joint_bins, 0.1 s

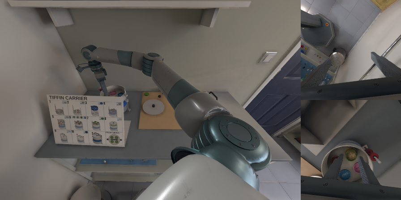R joints 92 29 -85 68 -91 96 -40, 743 -231 1038, -1 0 -100, 98 -18 -1, 49. L joints 62 128 -40 129 120 -99 11, 199 555 1193, 0 0 -100, 0 100 0, 128. Torso joints 732. Base. Head -45 41. Camera 114 -57 1465, 53 -53 -66, -70 -71 0

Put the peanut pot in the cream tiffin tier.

133 135 128 135 132 132 134 97 128 128 129 128 128 128 128 255 128 128 128 128 128 128
